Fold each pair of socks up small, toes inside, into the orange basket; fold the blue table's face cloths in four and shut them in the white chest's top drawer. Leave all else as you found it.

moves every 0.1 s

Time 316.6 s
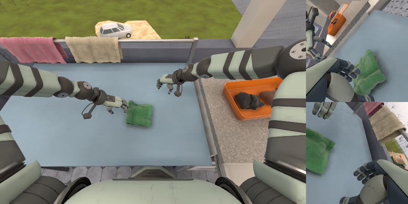C558 R513632357497600503421496561049t513509604i518570605m503570605r489571602e575542301 L453638327499600500402499481049t513492604i518429605m504430605r489429602e404534290 E500557

R528495496501515501500e521497489 L489495498500494500500
R525496496501514501500 L489495498501494500500
R523497496502514501500 L489496498500495500500
R521497495502513501500 L489497498500495500500
R518498495501512501500 L489498498500495500500
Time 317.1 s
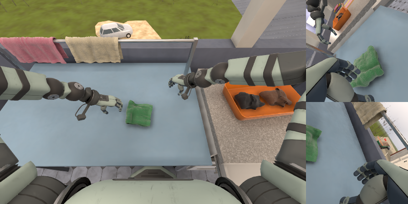C558 R526630355496600507440492579049t513509604i518570605m503570605r489571602e585540295 L447636327500600500404499470050t513492604i518429605m504430605r489429602e400532285 E500557

R516498495501511501500 L490498498500496500500
R514499494501510501500 L491498499500496500500
R512499494501508501500 L492499499500497500500
L495499499501498500500
R502499498500501500500
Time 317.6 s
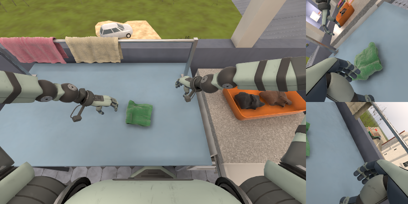C558 R532629353495599509453489588049t513509604i518570605m503570605r489571602e589539292 L442636327500600500407500465050t513492604i518429605m504430605r489429602e397532283 E500557

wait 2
R500500499
hold
R500500499
R499500499
hold
